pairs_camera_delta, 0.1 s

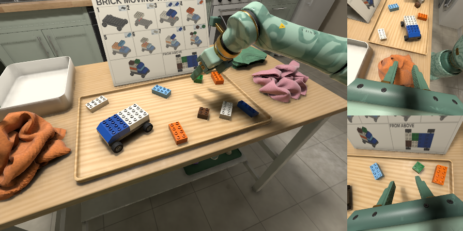R 92 -142 556, -35 27 89, 78 -44 44, 54. L -366 0 323, 58 40 71, 34 67 -66, 37. Base. Head -21 45. Camera 379, 0 -70 -71

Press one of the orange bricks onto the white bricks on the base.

R: position x=+36 y=-20 z=+26 rotation rx=-0.5 ry=+10.9 rz=+10.3 | L: position x=+0 y=+0 z=+0 | base forward=+0 left=+0 turn_left=+0.0 | head pan=+0.0 tilt=+0.1
